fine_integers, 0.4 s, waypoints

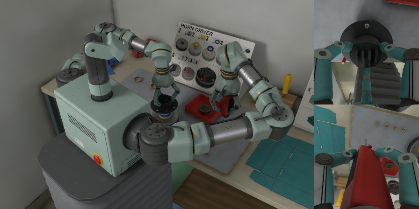R 449 -172 1053, -1 0 -100, 17 99 0, 41, tips 0 -28 144, 26 13 145, -25 13 145. L 426 142 938, 1 0 -100, 65 -76 0, 59, tips 0 36 146, 32 -19 146, -34 -20 146. Base. Camera -456 -784 1986, 51 57 -64, 71 -70 -5
44945,-17176,105260,-2710,-31194,-37,4112,0,-2802,14426,2589,1305,14472,-2547,1315,14478,42620,14202,93814,-29465,-10845,-100,5931,0,3645,14557,3228,-1929,14578,-3358,-1965,14592,0,0,0

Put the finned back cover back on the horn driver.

44945,-17176,105460,-2710,-31198,-43,2674,0,-388,13307,-753,-497,12383,831,-422,12378,41921,12925,92414,-29548,-10762,-47,4471,0,793,13380,-314,149,12669,363,305,12591,4,13,-11
